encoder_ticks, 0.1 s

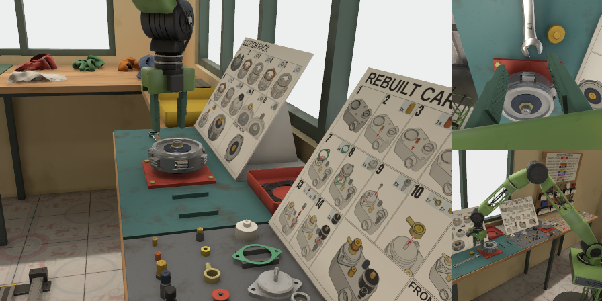R joints -11 40 98 0 42 122, 865 158 882, 0 0 -100, 93 -36 0, 54. Torso joints 558. Base. Camera 185 -480 1154, 77 54 -33, 58 -81 4
1921,2505,3163,2048,2527,3436,54,558,0,0,2048

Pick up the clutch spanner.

1896,2536,3104,2050,2552,3526,54,558,0,0,2048
